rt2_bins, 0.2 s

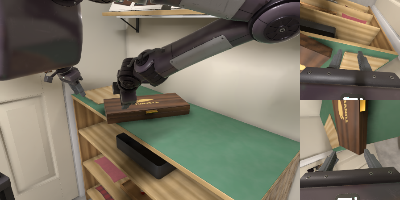R 385 -29 934, 54 56 -62, -43 -45 -78, 72. L 438 257 884, 41 -7 -91, 17 99 0, 40. Base. Camera -207 -462 1202, 82 44 -36, 48 -88 1

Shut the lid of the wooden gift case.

0 128 127 130 128 128 128 88 128 128 128 128 128 128 163 128 128 128
